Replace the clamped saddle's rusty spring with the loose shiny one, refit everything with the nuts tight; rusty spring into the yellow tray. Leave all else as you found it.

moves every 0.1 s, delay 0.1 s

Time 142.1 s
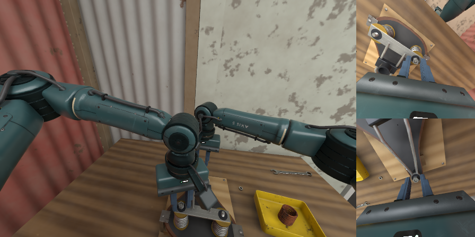C523 R526591347500600500400500507025e583538298 L505584304500600500409500458025e433511312

R500499500500486500500 L500500500500486500500
R500500500500518500500 L500500500500519500500
R500500500500543500500 L500500500500543500500e498509504
R500500500500555500500e498494500 L500500500500556500500
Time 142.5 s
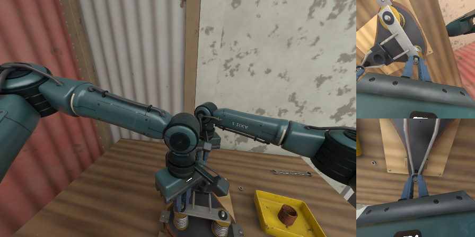C523 R526591347500600500400500503012e583538298 L505584304500600500411500454014e433513313

R501500500501557500500 L500500500500558500500
R501499500501557500500 L500500500500558500500
R501499500501556501500 L500500500500558500500e499510504
R500499500501556501500 L500500500500558501500
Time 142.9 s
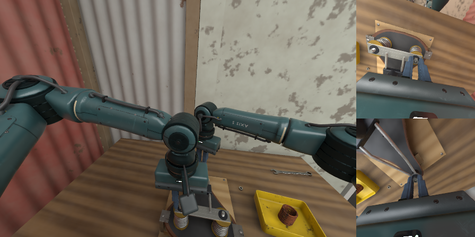C523 R526591347500600500433500574012e583536298 L505584304500600500406500534014e432518315

R500499500501557501500 L500500500500558501500
R500499500500557501500 L500500500500557500500
R501499500500557501500 L500500500500557500500e499511504
R501499500501557500500 L500500500500558500500
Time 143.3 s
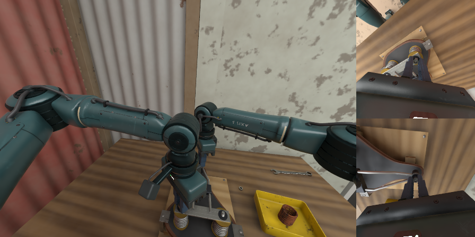C523 R526591347500600500508500600012e583535297 L505584304500600500461500592014e432523317

R501499500501557500500 L500500500500558500500
R500499500501557500500 L500500500500559501500e499509503
R500499500501556501500 L500500500500558501500
R501499500501557501500e500493499 L500500500500558500500
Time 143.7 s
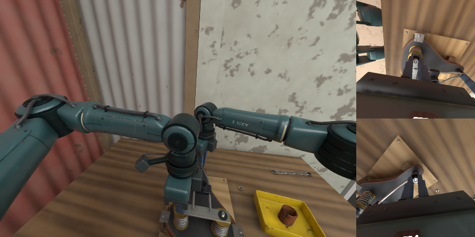C523 R526591347500600500571500570012e583534297 L505584304500600500533500595014e432527318

R501499500500557500500 L500500500500558500500
R501499500500557500500 L500500500500558500500e500508502
R501499500501557500500 L500500501500558500500
R501499500501557500500 L500500501500558500500
